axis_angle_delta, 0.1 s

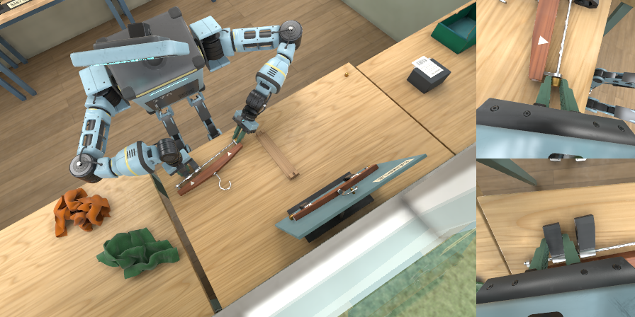R 447 -109 14, 0 0 -100, -22 97 0, 26. L 415 170 16, 15 -62 -77, -97 -23 0, 17. Base. Camera 1022 20 1074, -43 9 -90, 44 89 -12

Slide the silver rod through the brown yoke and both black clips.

right position: 0.1 -0.3 0.0; rotation: 0.16 -0.85 -0.50 0.1; gripper: 0.1
left position: -0.1 0.0 0.0; rotation: -0.37 -0.01 -0.93 0.7; gripper: 1.0
